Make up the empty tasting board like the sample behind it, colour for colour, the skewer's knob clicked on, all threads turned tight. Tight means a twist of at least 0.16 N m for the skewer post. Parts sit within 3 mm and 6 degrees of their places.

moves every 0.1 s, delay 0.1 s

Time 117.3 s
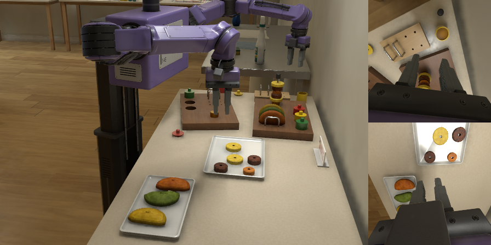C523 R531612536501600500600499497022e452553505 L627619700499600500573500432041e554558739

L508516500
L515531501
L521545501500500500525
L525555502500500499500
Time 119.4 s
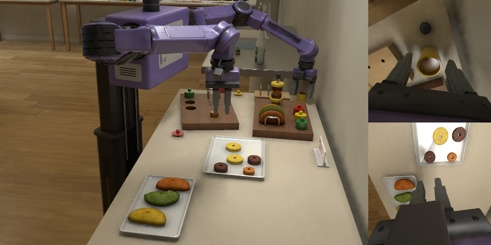C523 R531612536501600500600499497022e452553505 L640656700500600500573500432066e567566724

L500500500500500500475
L500500500
hold
hold
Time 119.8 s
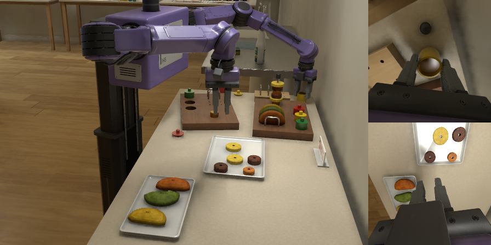C523 R531612536502600500600498497022e452553505 L640656700500600500573500432044e567566724

hold
L500500500500500500496
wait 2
L500495500e499502503
L500489500
L500477500
L498464500
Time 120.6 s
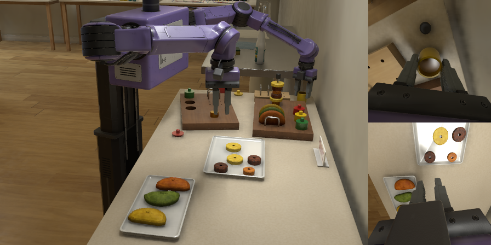C523 R531612536501600500600499497022e452553505 L640655700500600500573500432045e567567724

L489451499
L479441498
L472436498
L469433498
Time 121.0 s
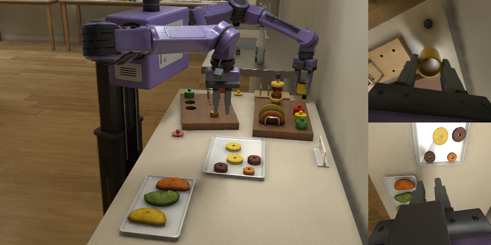C523 R531612535501600500600499497022e452553505 L637642700501600500573500432045e563561730

L470435498e475493526
L472440498
L477452498
L484464499
